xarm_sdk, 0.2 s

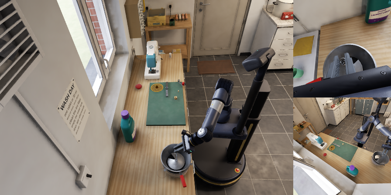R 409 490 240, 74 12 -67, 17 -99 0, 16. Base. Camera 374 1144 1371, 19 -69 -70, -98 -16 -10
arm.set_servo_cartesian([409.2, 490.0, 240.3, 179.9, -48.2, 9.7])
arm.set_gripper_position(126)
base.move(0.0, 0.0, 0.0)

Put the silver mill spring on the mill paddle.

arm.set_servo_cartesian([409.2, 490.2, 225.1, 179.9, -48.2, 9.7])
arm.set_gripper_position(1)
